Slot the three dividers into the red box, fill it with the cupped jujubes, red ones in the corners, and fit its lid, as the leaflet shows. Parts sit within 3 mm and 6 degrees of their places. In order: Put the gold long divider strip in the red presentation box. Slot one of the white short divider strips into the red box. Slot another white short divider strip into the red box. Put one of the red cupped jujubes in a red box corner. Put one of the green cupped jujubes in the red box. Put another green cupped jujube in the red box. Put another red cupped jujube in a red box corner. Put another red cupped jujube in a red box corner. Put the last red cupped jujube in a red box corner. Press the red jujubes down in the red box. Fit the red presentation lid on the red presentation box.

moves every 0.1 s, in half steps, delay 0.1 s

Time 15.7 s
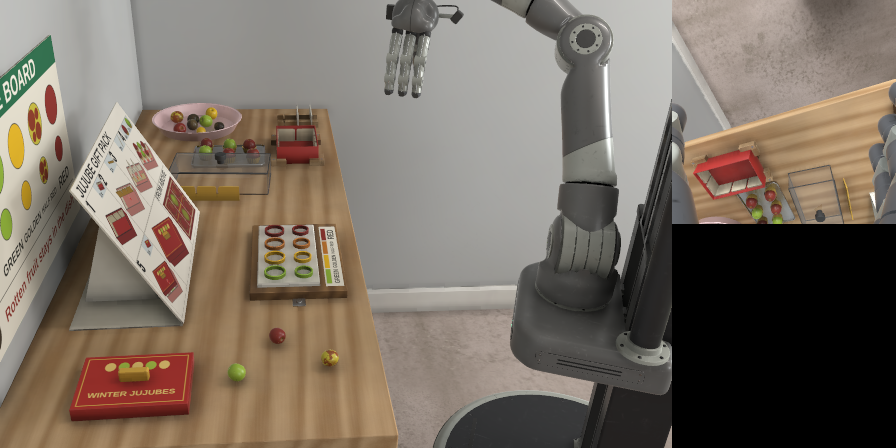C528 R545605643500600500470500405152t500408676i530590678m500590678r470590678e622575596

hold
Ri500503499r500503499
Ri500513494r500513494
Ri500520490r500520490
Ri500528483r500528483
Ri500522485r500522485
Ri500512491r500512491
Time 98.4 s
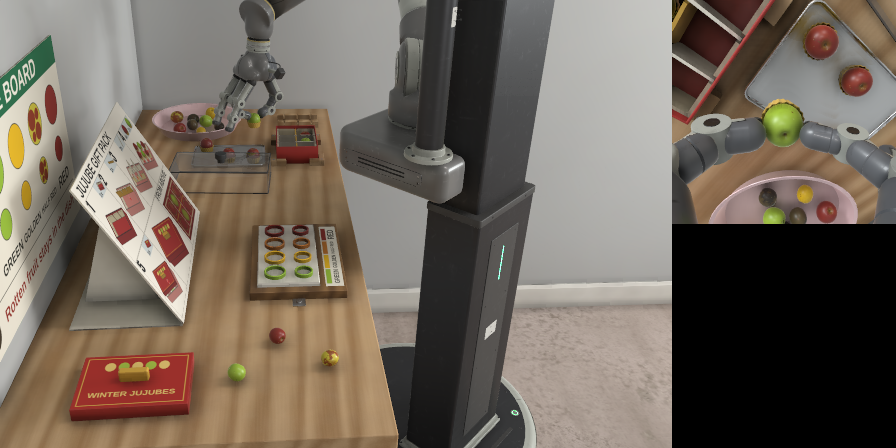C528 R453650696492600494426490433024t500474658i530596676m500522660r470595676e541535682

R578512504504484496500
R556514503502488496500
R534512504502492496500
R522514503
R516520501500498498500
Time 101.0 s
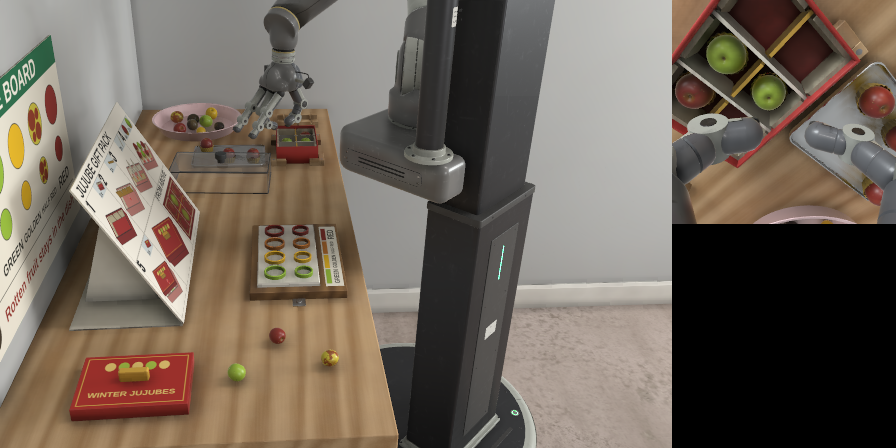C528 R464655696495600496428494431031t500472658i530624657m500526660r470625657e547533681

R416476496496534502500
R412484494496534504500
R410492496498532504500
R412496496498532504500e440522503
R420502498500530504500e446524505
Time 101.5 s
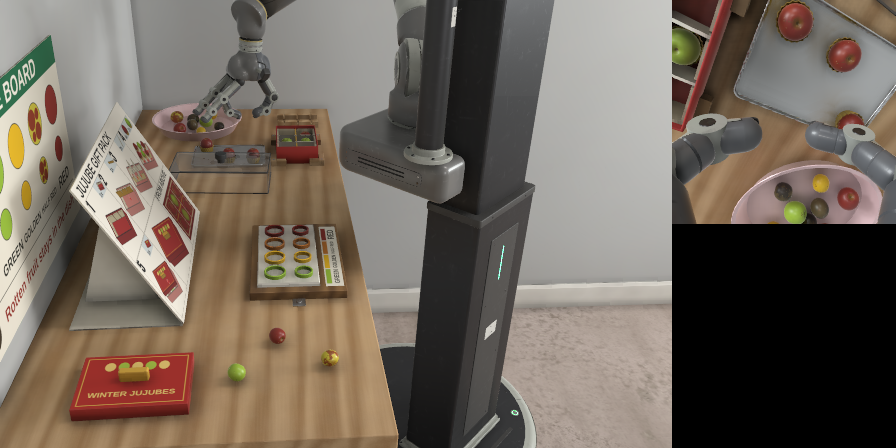C528 R443650695492600495411490455031t500472658i530625657m500526660r470625657e534535681

R434508497500526504500e454520502
R450508496500520504500
R466508498500514504500
R478504501500508504500
R486502501500504502500
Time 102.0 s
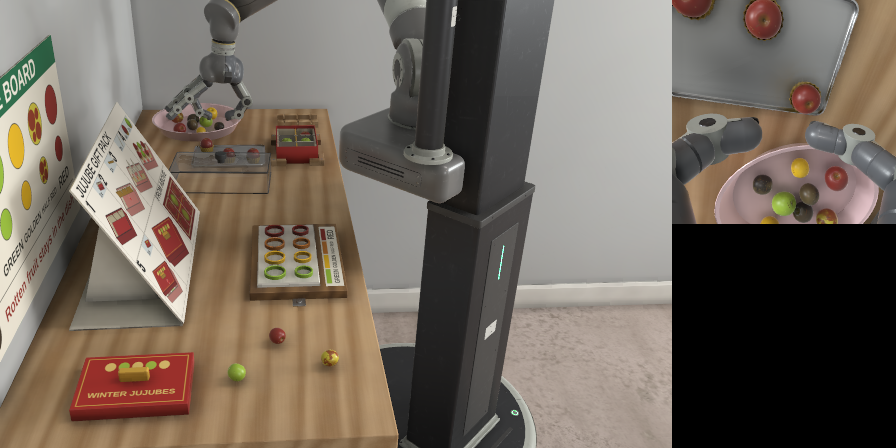C528 R426652695488599497404488476031t500472658i530625657m500526660r470625657e521540681

R480506499500508502500
R470512497500512502500
R468512496500512502500
R474510497500510502500
R486504499
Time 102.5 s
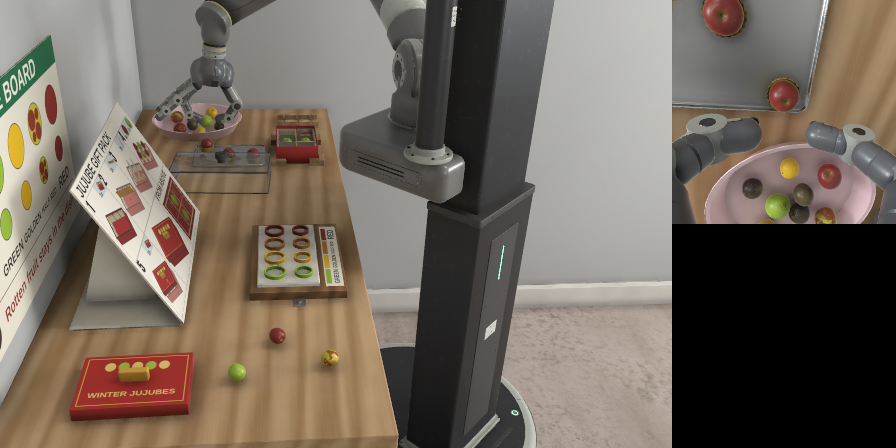C528 R419654694487599498402486485031t500472658i530625657m500526660r470625657e516543681

hold
hold
R502500500
R500502500
R500516500
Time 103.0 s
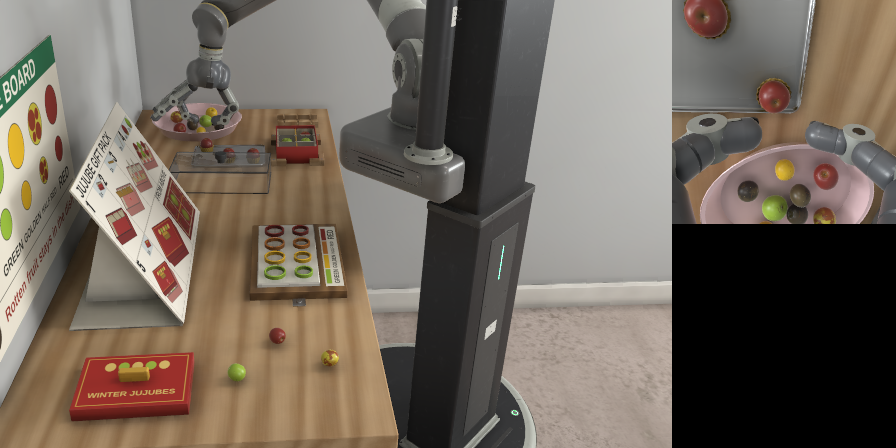C528 R417655694486599498402486487031t500472658i530625657m500526660r470625657e515544681

R500534500
R502548498
R502552500
R500542500
R500530502e494520506
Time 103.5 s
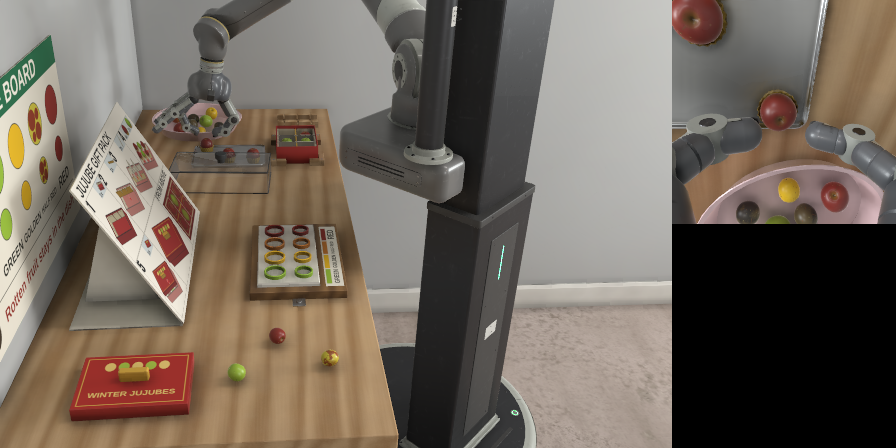C528 R417664694486599498402486487031t500472658i530625657m500526660r470625657e513548682

R500516500e498512504
Re500504502
R502498500
Rt500505500m500495500
hold
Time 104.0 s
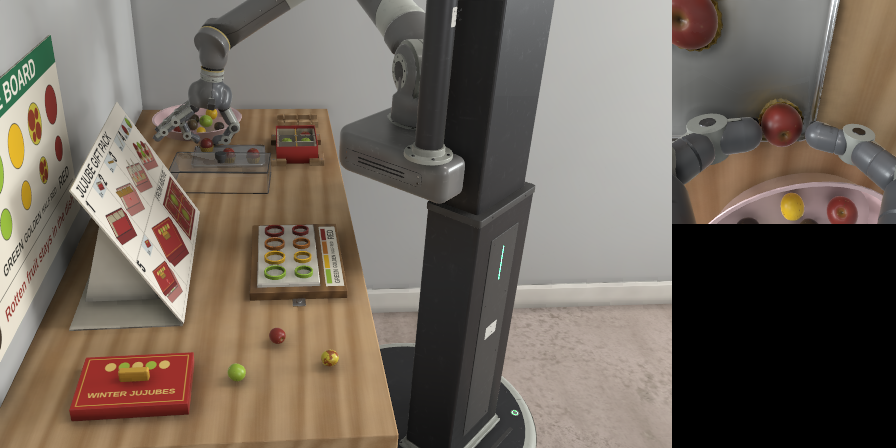C528 R417668694486599498402486487031t500472658i530625657m500526660r470625657e512551683

Rt500505500m500495500
Rt500499500m500499499
Rt500500499i500498502m500496498r500498502
R498500500t500502498i500493506m500493496r500494505
Ri500493506m500494497r500493506
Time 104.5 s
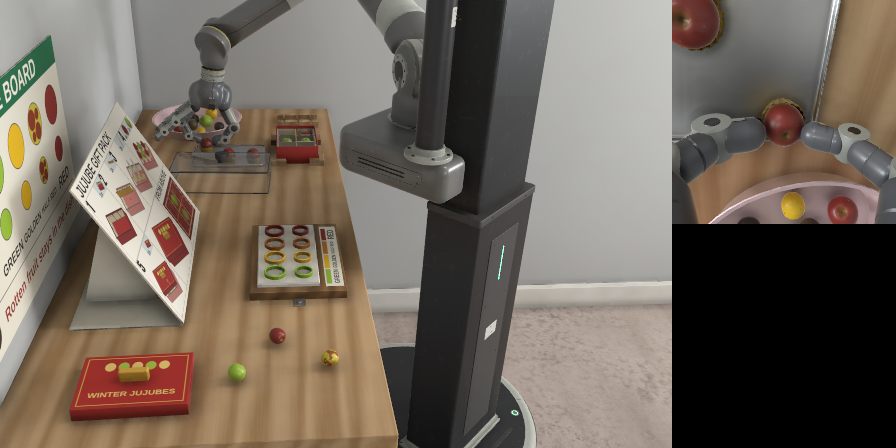C528 R417668694486599498402486487025t500474658i530624657m500523660r470625657e512551683

R500500498t500504498i500492506m500494498r500493506
R500498498i500492506r500492506
R500488500i500492506r500492506
R500478500i500492505r500492506
R502462500i500492505r500492505
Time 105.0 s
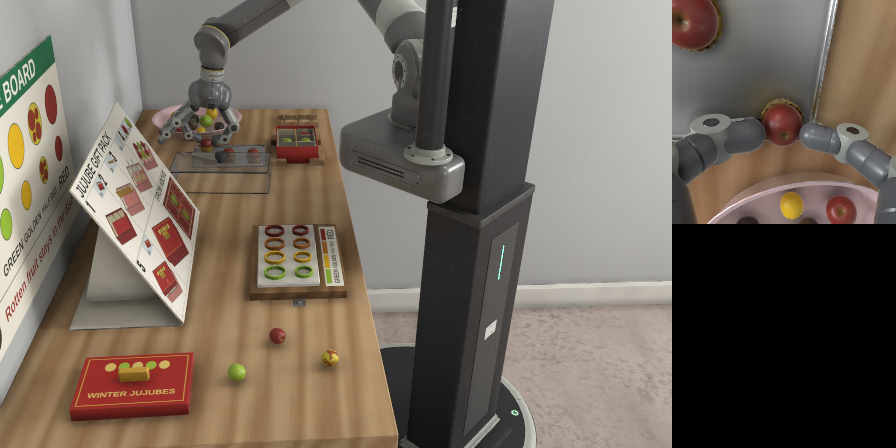C528 R417667694486599498402486487024t500474658i530613666m500522660r470613666e512550683

R502452500i500492505
R500454502i500492505r500497502
R500464502i500492504r500496502
R500480500e504494500
R500494498i500495502r500497501e500502502
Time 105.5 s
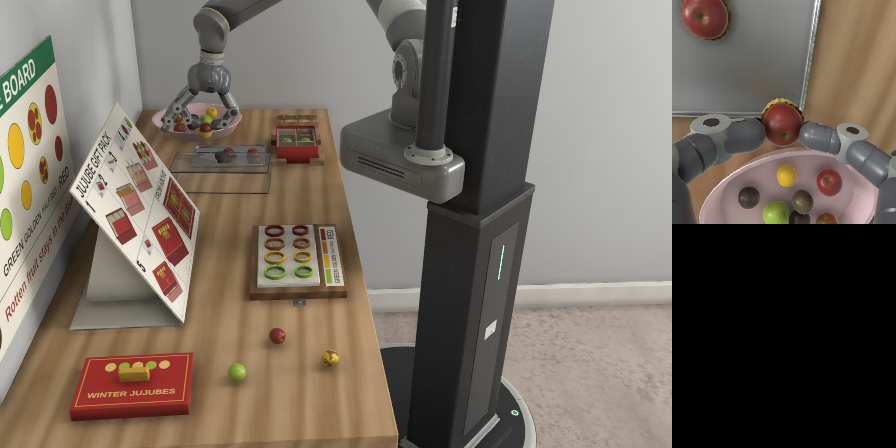C528 R417656695486599498402485487024t500474658i530599674m500522660r470604672e515544681

Ri500496502r500497501e498504502
Rr500496502
R502500500500502500500r500495502
R508496504500504500500r500495502
R516492505500508498500
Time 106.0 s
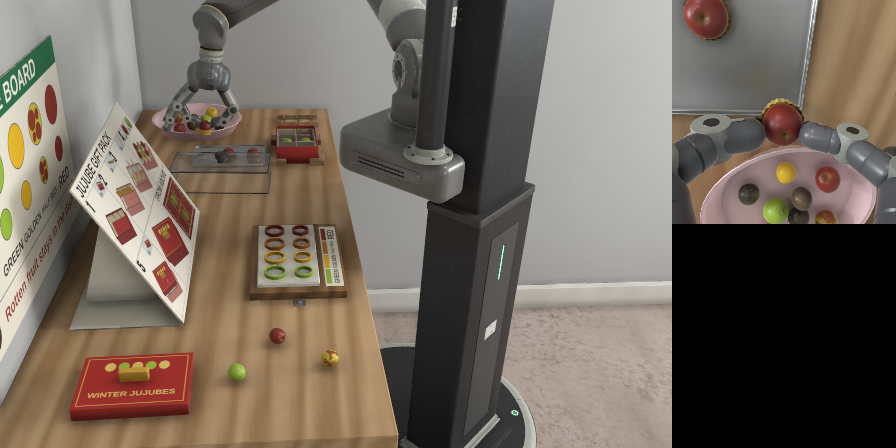C528 R418656694486599498402486488024t500474658i530594677m500522660r470597675e515544681

R526486509500512498500
R531486511500514498500
R524490507500512498500
R516494503500508498500
R516494503500506498500
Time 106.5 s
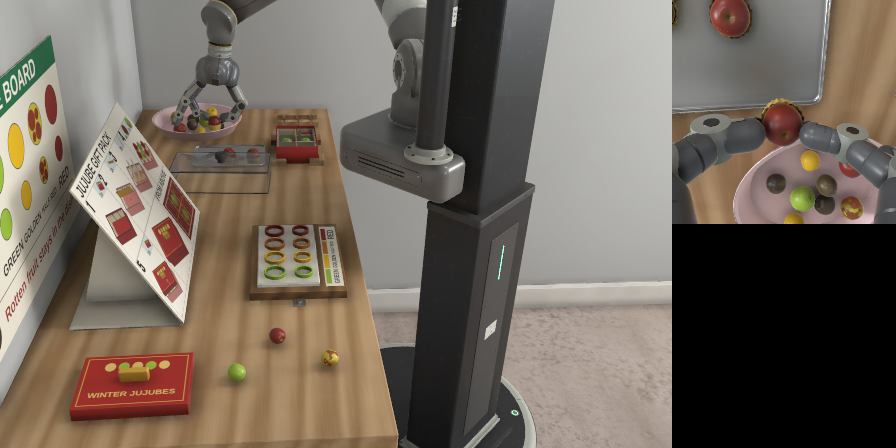C528 R424653696487599499401487498024t500474658i530594677m500522660r470595676e519540680

R524492507500510500500
R539488510500518498500
R553486516500524496500
R563486519500528496500e544472492
R573490523500532498500
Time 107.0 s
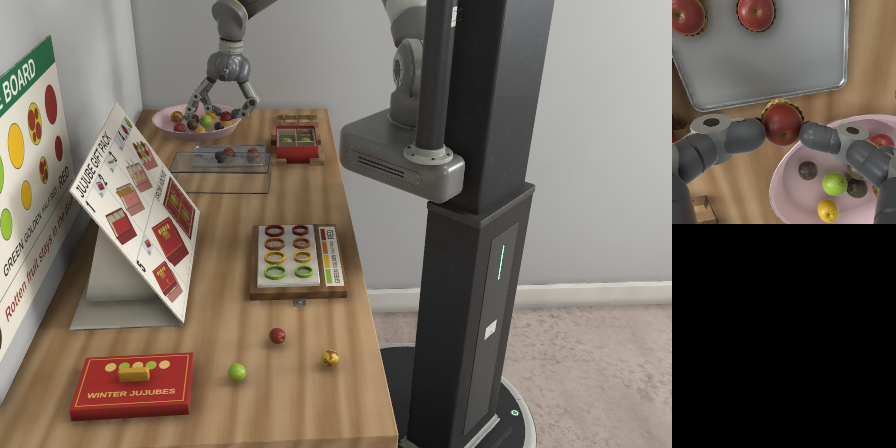C528 R433650699489599501401489512024t500474658i530594677m500522660r470595676e525534678

R577494522498534496500
R575498523498534496500
R573504521498532496500
R575510521498532496500
R573514521498532496500e534488494
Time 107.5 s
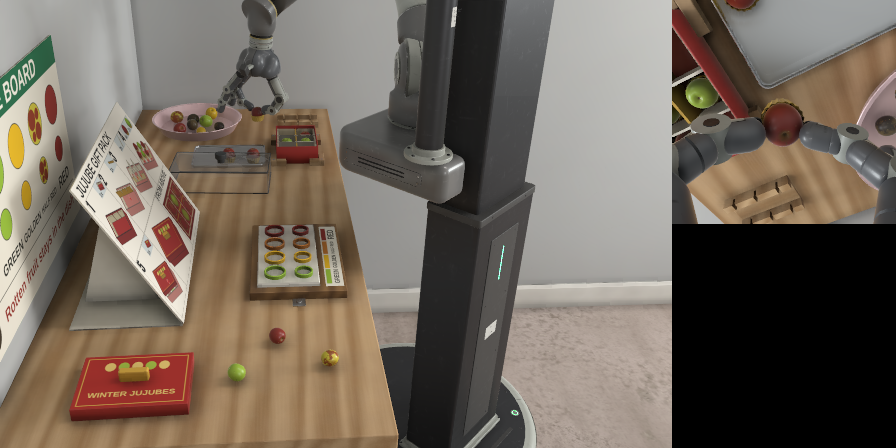C528 R453649705492600503410491542024t500474658i530594677m500522660r470595676e537527675

R567520521498530496500e530494499
R553528518498526496500e518500503
R539534512500518496500e508508508
R520540505500508498500e499514512
R506540500e493518514
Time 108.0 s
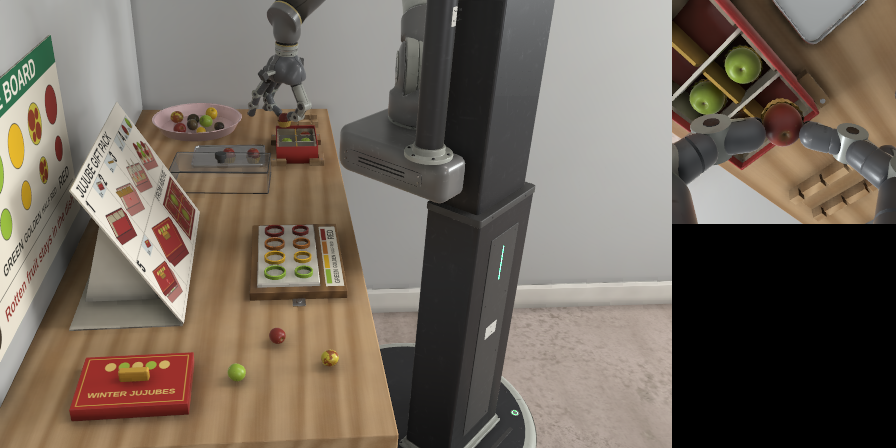C528 R470656709496600503423495564024t500474658i530594677m500522660r470595676e543526675

R498534500
R496524502t500503499m500495499
R500512502t500501500m500498500
Rt500499500m500501500
Rt500498500m500502500
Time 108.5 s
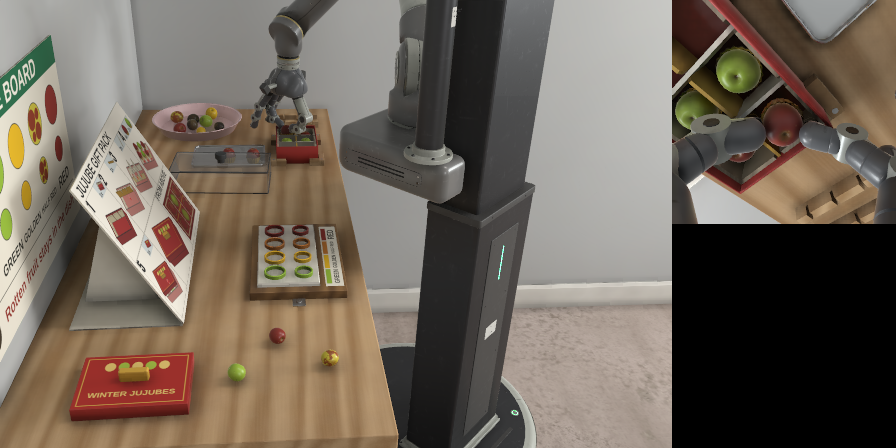C528 R470664710496600503424495565024t500474658i530594677m500522661r470595676e541530678

Ri500504498m500503500r500504498
Rt500499500i500516491r500515492
Ri500517491m500501499r500520488
Rt500501500i500516490r500519488
R500500500500502500500i500515489r500514490
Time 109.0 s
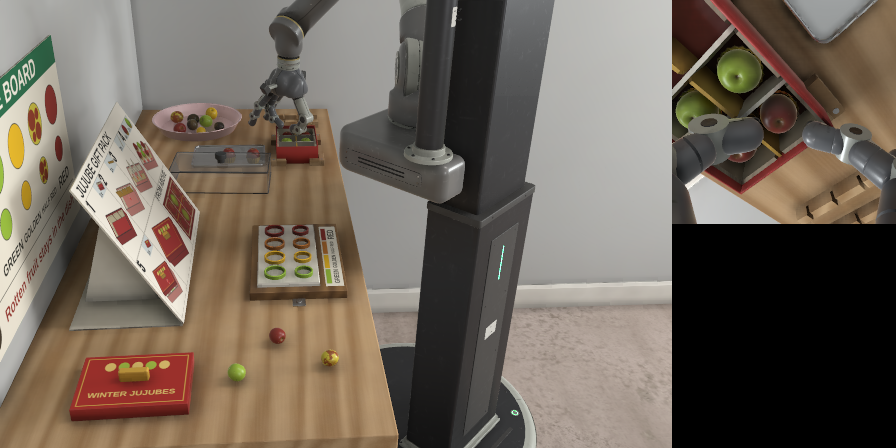C528 R470664710496600503424495565028t500473658i530607670m500524661r470608669e541530678

Ri500513490r500510493
R498498500r500506495
R498496500i500505496
R500484498r500502498
R498468494500498500500t500498500m500503500
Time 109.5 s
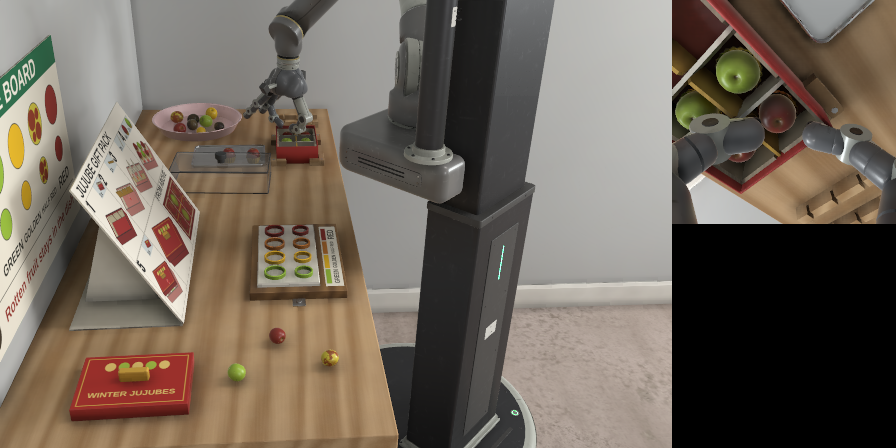C528 R470664710496600503424495565027t500473658i530624657m500524660r470623658e541530678

R485456475502494502500
R470452451502490504500m500502500
R457460430502486504500
R452474420504486504500e483474473
R450488420504486506500
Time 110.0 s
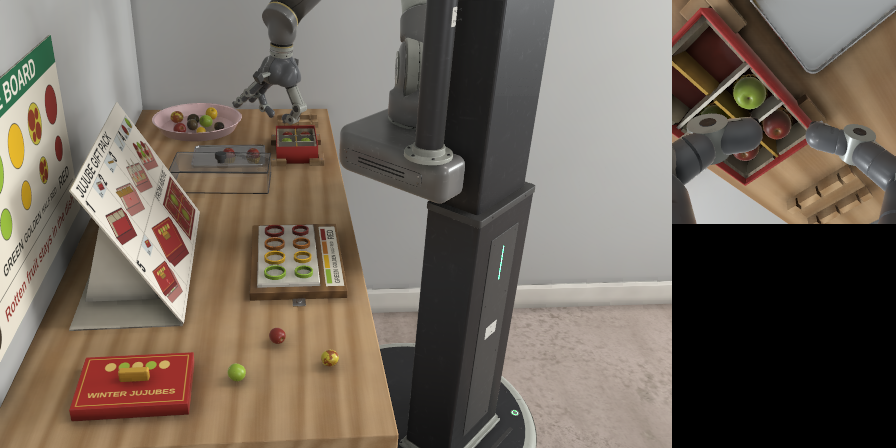C528 R464653700493600505420492560032t500472658i530625657m500527660r470625657e541522671

R455498428502486506500
R465506446500490504500
R476508463500494502500
R485506479500496502500
R491506482500496502500
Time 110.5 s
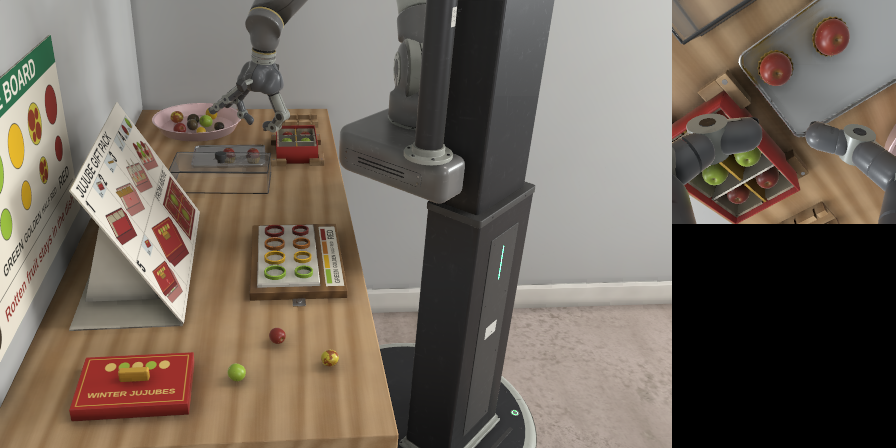C528 R453652683489599507415487551032t500472658i530625657m500527660r470625657e534519667

R489510480500496502500
R487512477500496502500
R491508484
hold
hold
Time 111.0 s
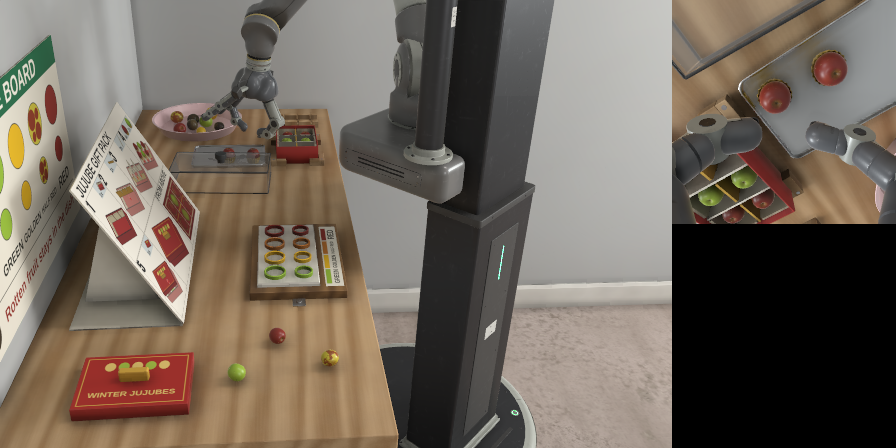C528 R450655678488599507413486548032t500472658i530625657m500527660r470625657e531519666

R500516502
R500536502
R498548500e479526521
R498550500e477528521
R500542500e479522515
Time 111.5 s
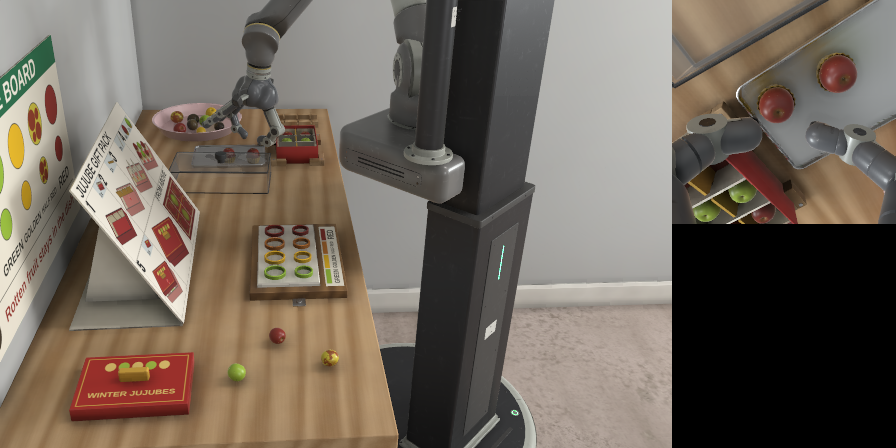C528 R450661678488599506413486548032t500472658i530625657m500527660r470625657e528522669

R500530500
R502516500
hold
hold
Rt500505500m500496500
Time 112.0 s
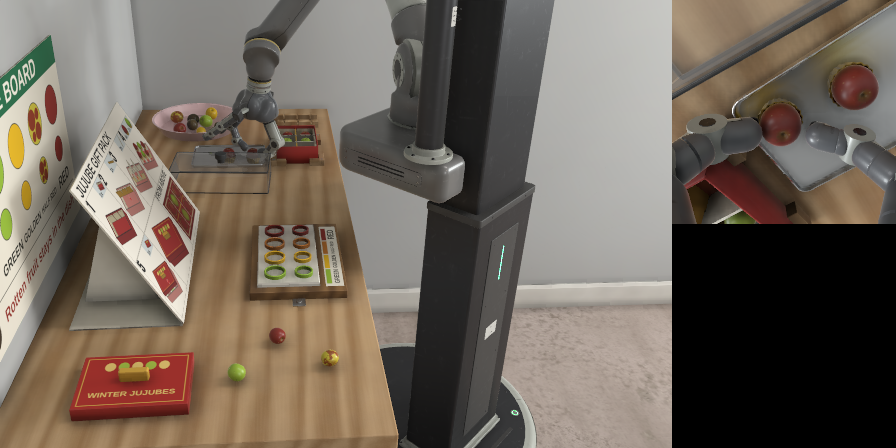C528 R450668678488599506413486548032t500472658i530625657m500527660r470625657e524526672

Rt500506500m500495500
hold
Rm500495500
Rt500499499i500499501m500497499r500499501
Rt500501498i500496504m500494497r500494505
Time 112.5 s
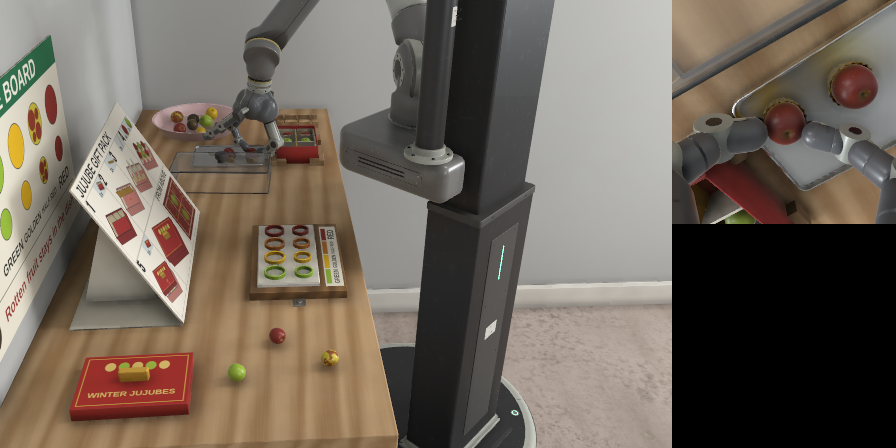C528 R450668678487599507413486548025t500475659i530625657m500523661r470625657e524526671

Rt500502498i500491508r500493506
Rt500504498i500491507m500494497r500492506
R500498500i500492506m500494498r500492506
R500490500i500492506r500492506
R500478500i500492505r500492505
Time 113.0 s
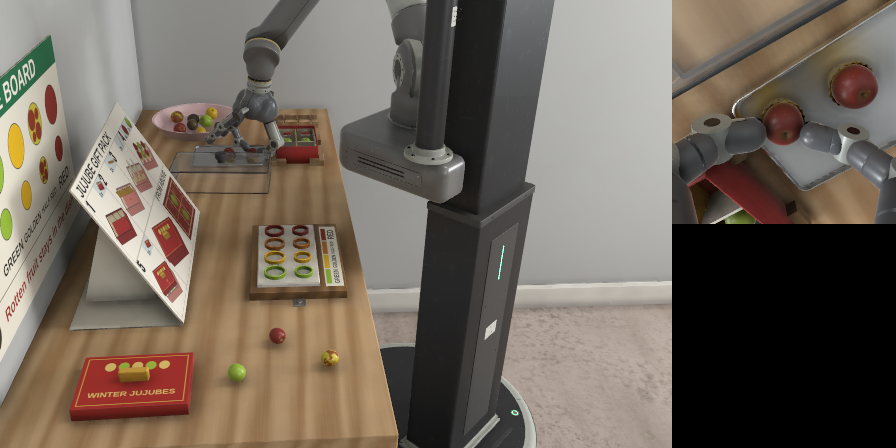C528 R450668678488599507413486548024t500475658i530614666m500522660r470614665e524526671

R500462500i500492505r500492505
R500450498i500494504r500492505
R500454500i500493504r500492505
R500466500r500492505
R500482502i500497502r500493504
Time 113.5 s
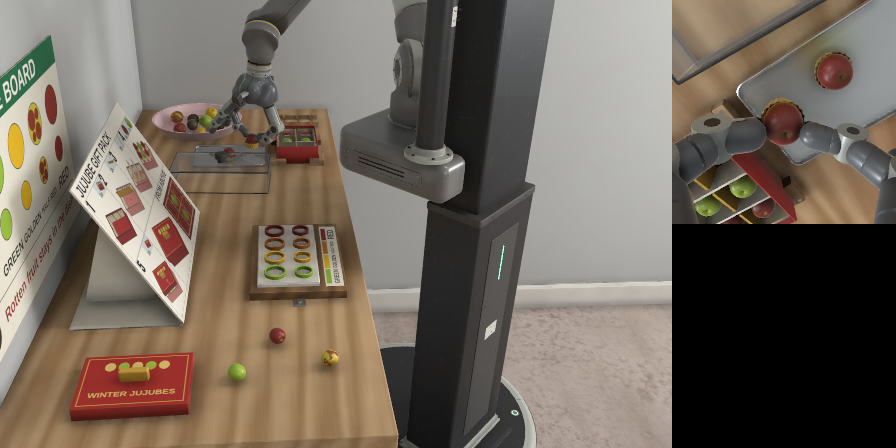C528 R450657678487599507413486548024t500475658i530603673m500522660r470602673e529520668

R500494500i500497501
hold
hold
R512492503500498498500i500497501r500499500
R528482509498498496500i500496502
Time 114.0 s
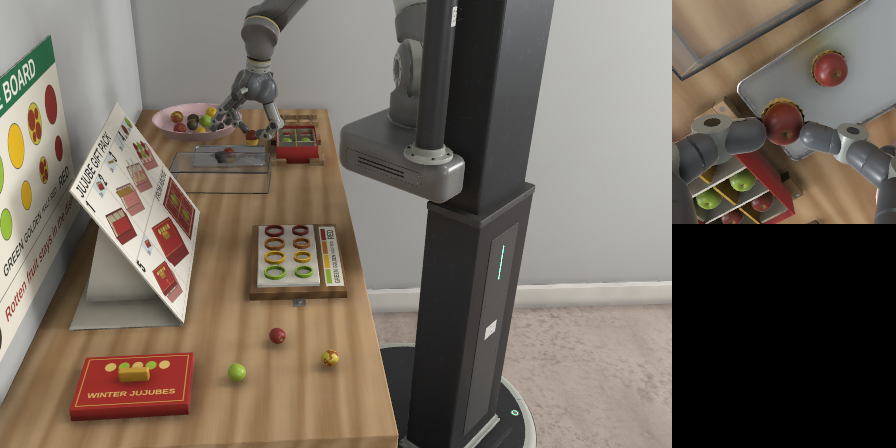C528 R450656678488599507413486548024t500475658i530598675m500522660r470597676e530519667

R551478518498496496500e546490498
R567482523498496494500r500498500e556490497
R563490521496496494500e544492498
R547498516496496494500e528496499
R528504509e516500501
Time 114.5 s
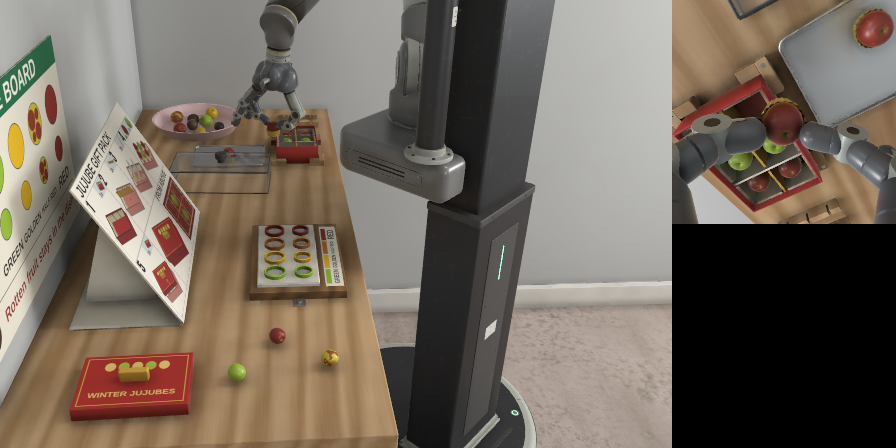C528 R465651683492600504411491545024t500475658i530595677m500522660r470594676e541516665

R520506505e510502502
R524516507500498496500e506506508
R531526511500498494500
R520538507
R506544504
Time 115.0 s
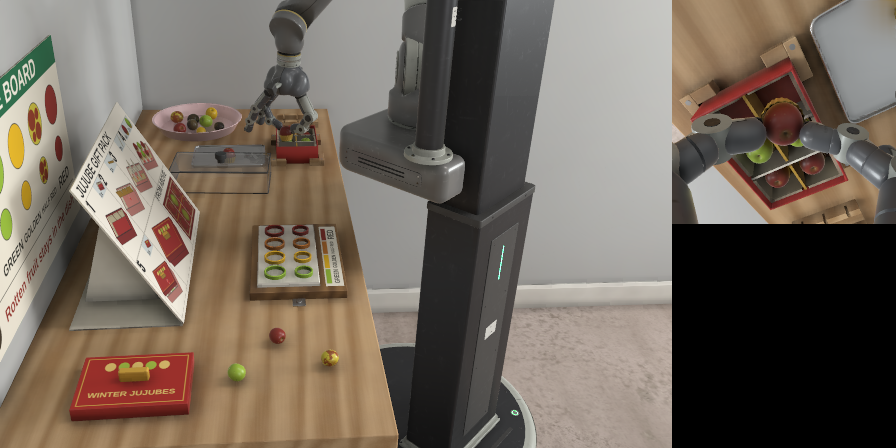C528 R472656685495600503410495543024t500475658i530595677m500522660r470594676e544517667

R498536500
R496524500t500503499m500495498
R500512500t500501500m500498500
Rt500499500m500501500
Rt500498500m500502500
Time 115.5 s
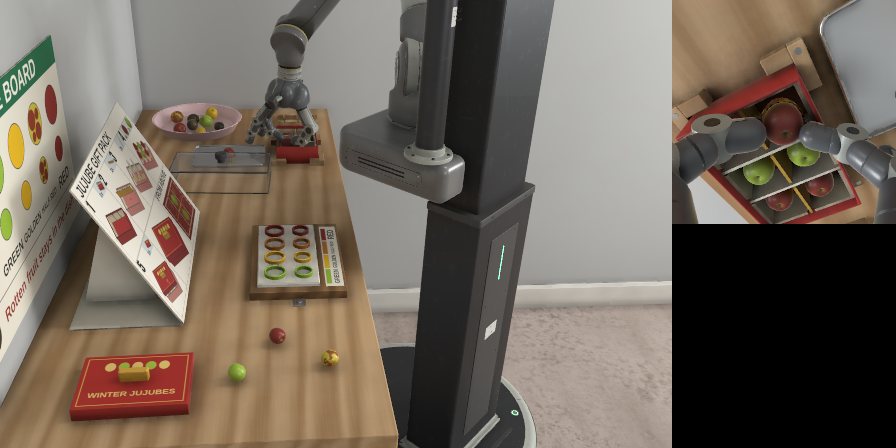C528 R472663685496600503410495543024t500474658i530595677m500522660r470594676e541521671

Ri500504498m500503500r500504498
Rt500499500i500517491m500502500r500515493
Ri500520488r500522488
Ri500520487r500519488
Ri500513490r500515489
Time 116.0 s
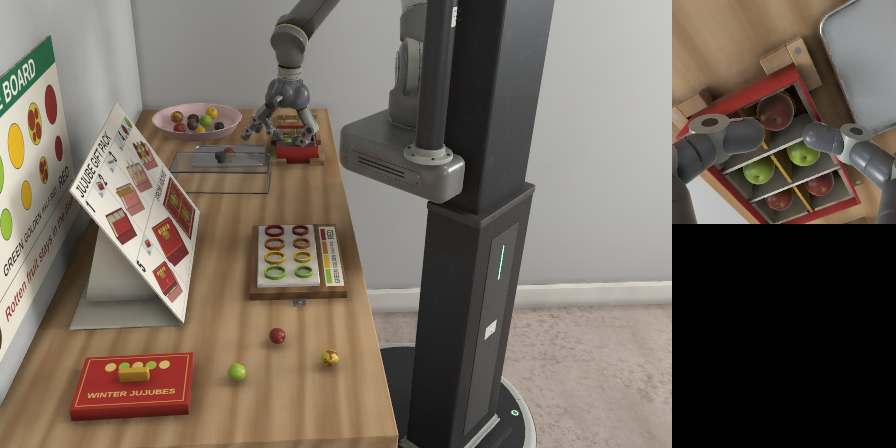C528 R472663685495600503410495543028t500473658i530611668m500524660r470611668e541521671

Ri500510492r500510492
Ri500506495
R498498500r500504497
R498484500i500502498
R494470498500498500500t500498500m500502500
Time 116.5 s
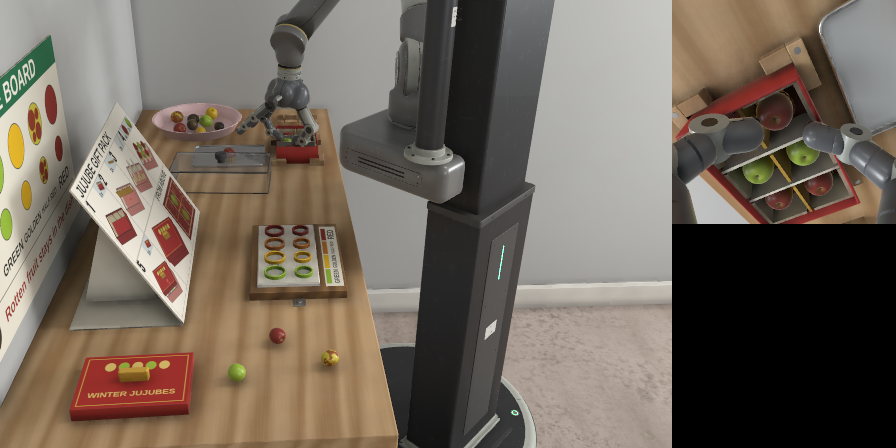C528 R472663685495600503410495543028t500473658i530624658m500524660r470625657e541521671

R478462493500492502500
R457462490500484504500
R433464487500478504500
R419470484500474504500e472514511
R413482482502472506500e465524518
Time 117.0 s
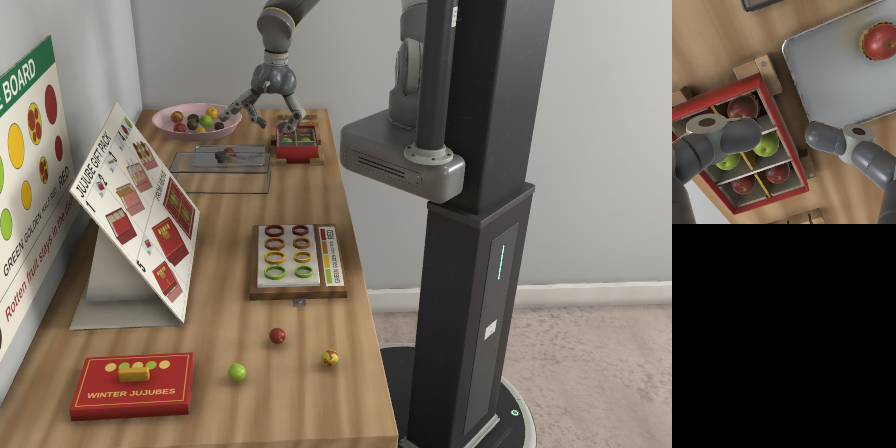C528 R460653683492600502405492531032t500471658i530625657m500526660r470625657e540519668

R415494484502474506500
R429502485500480506500
R445506489500484504500
R468506494500490504500
R480504497500494502500
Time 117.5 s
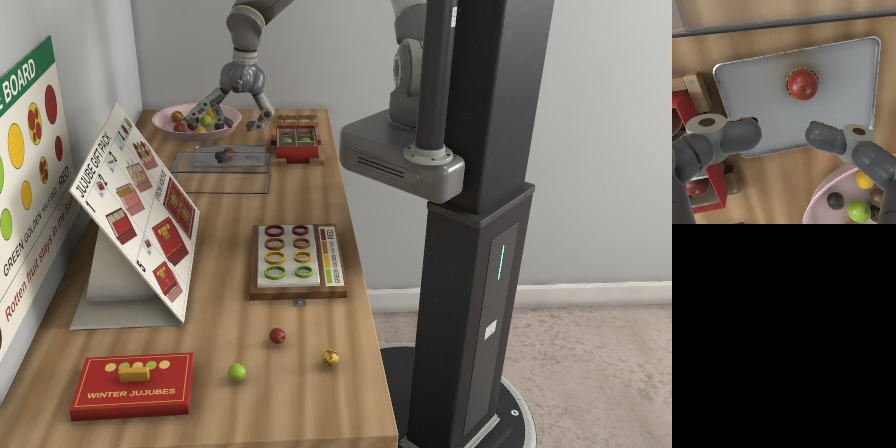C528 R441652679488599501401488510032t500471658i530625657m500526660r470625657e530525673

R482506497500494502500
R480508495500494502500
R478510497500492502500
R478508497500492502500
R486506497
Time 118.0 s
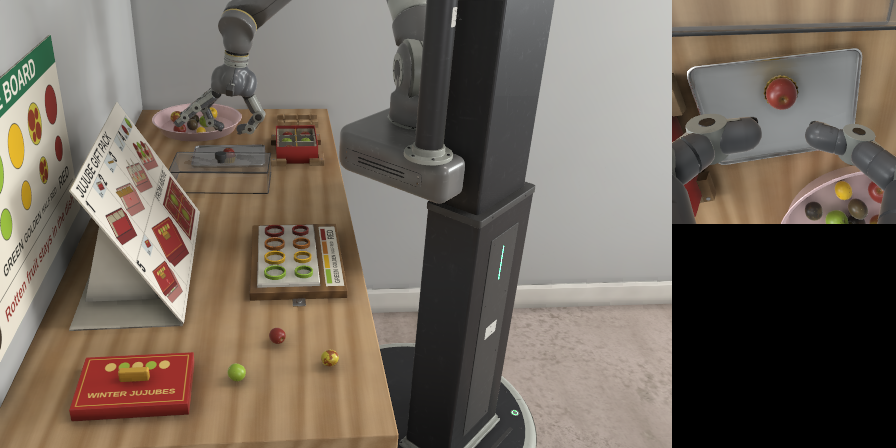C528 R435654678487599500401487504032t500471658i530625657m500526660r470625657e526529674

hold
hold
hold
R500516500
R500536500
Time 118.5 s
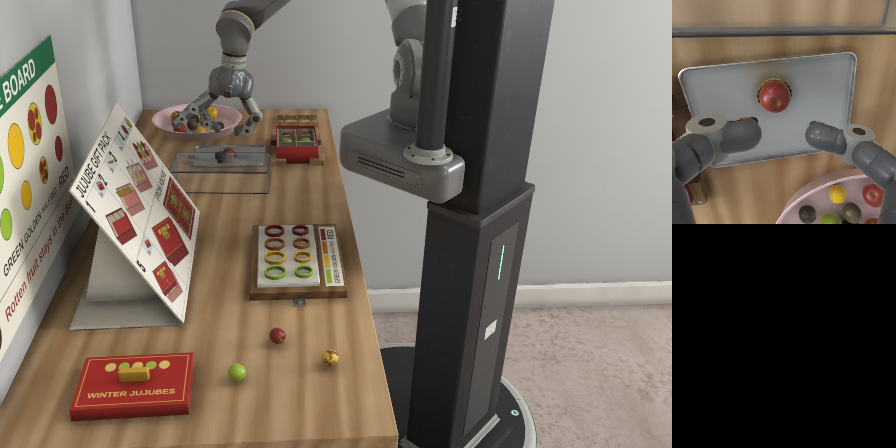C528 R434655678486599500401486503032t500471658i530625657m500526660r470625657e525530675

R500548500e485526517
R500550500e485528517
R500542500e486522511
R500530500e488516507
R500516498
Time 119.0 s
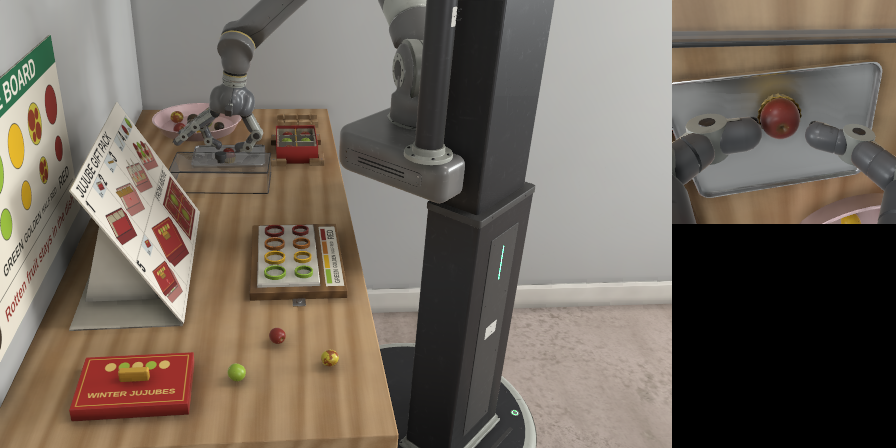C528 R434667678486599500401486503032t500471658i530625657m500526660r470625657e521536678

hold
R502500502
Rt500505500m500495500
Rt500506500
Rm500495500
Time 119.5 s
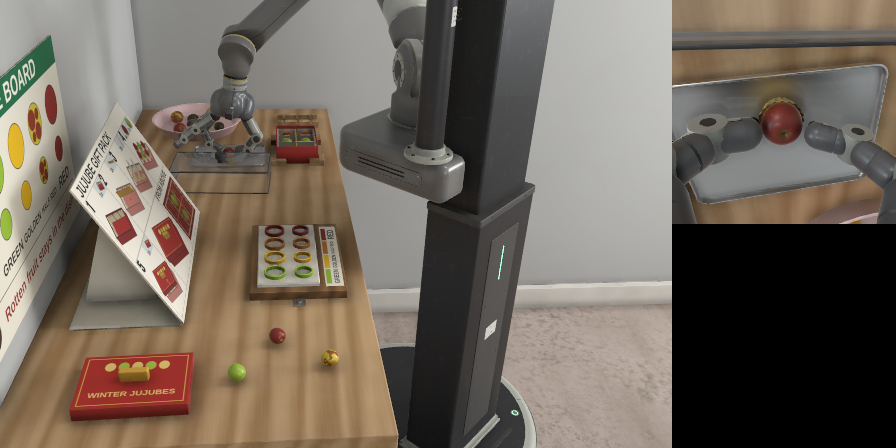C528 R434668678486599500401486503028t500473658i530625657m500524660r470625657e520537679

Rt500501500m500498500
Rt500500499i500498501m500496498r500499501
Rt500502498i500493506m500493497r500495504
R500500498i500493506r500491508
Rt500504498i500492506m500493497
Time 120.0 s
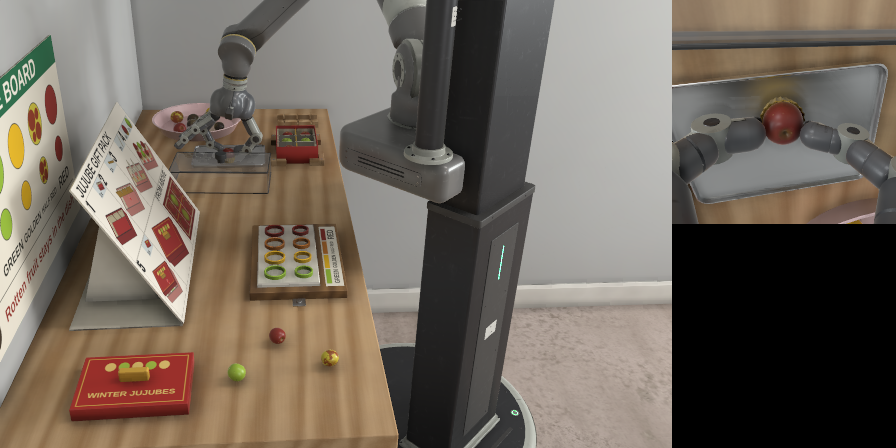C528 R434668678486599500401486503025t500474658i530621660m500522660r470621660e520537679

R498498500i500492506r500492506
R498490500i500492506r500492506
R500478500i500492505r500492506
R502460500i500492505r500492505
R502450500i500492505r500496502
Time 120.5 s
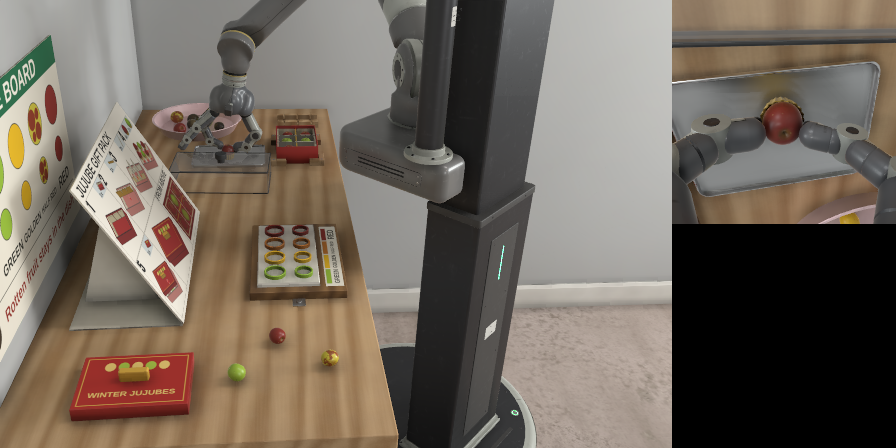C528 R434665678486599500401486503024t500474658i530609669m500522660r470610669e521536678

R500454500i500492505r500499501
R500466500500500500500i500492504r500496502
R498482500i500493503
Ri500495502r500497501
Ri500497502r500497501
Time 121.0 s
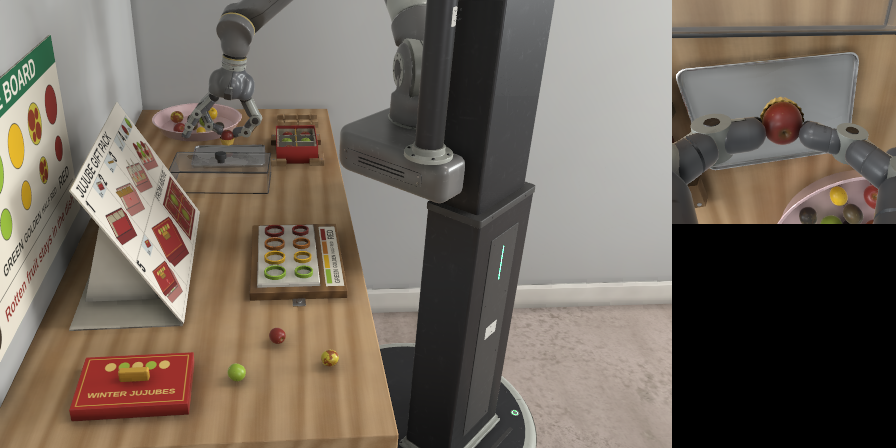C528 R434656678486599501401486503024t500474658i530597675m500522660r470602673e524530675

R500500500i500498501r500496502
R502498500500498500500r500495503
R508496502500494500500r500495502
R516492503500492500500
R526488507500488498500
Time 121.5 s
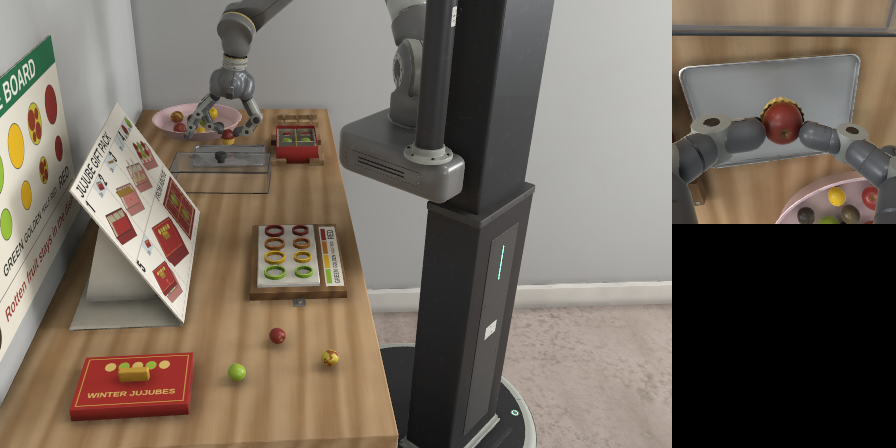C528 R435655678486599500401486500024t500474658i530595676m500522660r470596676e525530675

R530488507500486498500e530496505
R522492503500488498500e524498505
R514494501500492500500
R514494501500492498500
R522492503500488498500
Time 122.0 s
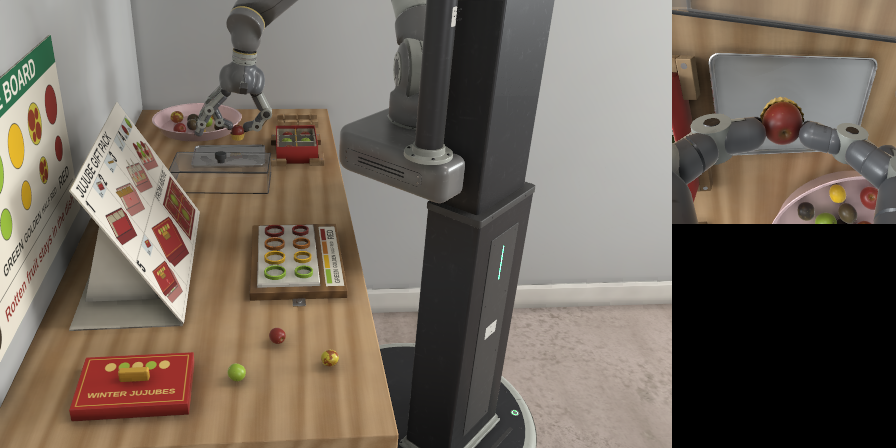C528 R441653679487599499401487490024t500474658i530595676m500522660r470595676e531528675

R536490506500482498500
R548488508500476498500
R561488511500470496500
R567490513502468496500
R569496513502468496500
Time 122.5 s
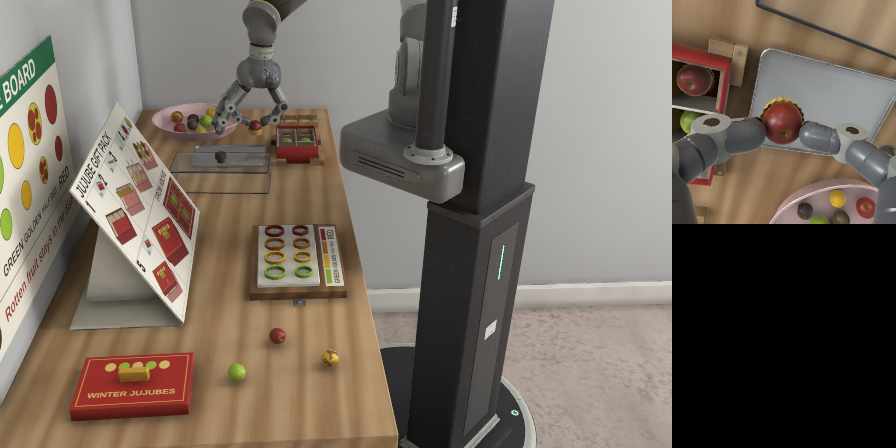C528 R454650681490599497406489468024t500474658i530595676m500522660r470595676e541526675

R567500511500466496500e554498499
R567504511500466496500e552502500
R569508511502466496500e548498496
R569512511502466496500e544498496
R564516509502468496500e540500496
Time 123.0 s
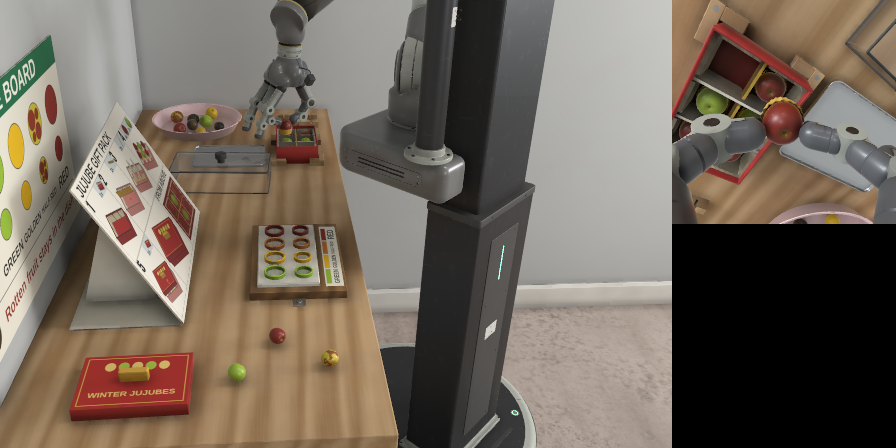C528 R473651684494600496421492439024t500474658i530595676m500522660r470595676e555524673

R555522509502472498500
R542526508502478498500
R524536503502488498500
R508542502
R500534498
